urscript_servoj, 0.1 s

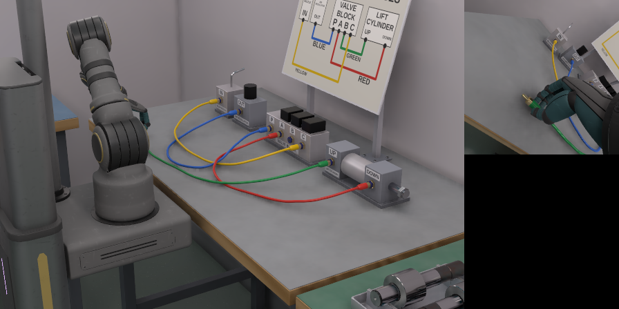R joints -90 37 -17 92 -35 52 103, 270 438 878, 0 0 -100, 100 -9 0, 7, tips 13 29 104, 20 49 105, 5 48 105. Torso joints 515. Base. Camera -464 -1398 1617, 46 80 -38, 87 -50 -1
servoj([-1.5627, 0.6392, -0.2950, 1.6104, -0.6066, 0.9021, 1.8058])
rq_move(233)
set_thumb([0.013, 0.029, 0.104])
set_index([0.020, 0.049, 0.105])
set_middle([0.005, 0.048, 0.105])
set_torso([0.515])
set_base([0.000, 0.000, 0.0000])

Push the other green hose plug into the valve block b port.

servoj([-1.5536, 0.5911, -0.3044, 1.5802, -0.5733, 1.0081, 1.8001])
rq_move(255)
set_thumb([0.015, 0.051, 0.095])
set_index([0.018, 0.037, 0.101])
set_middle([0.004, 0.037, 0.100])
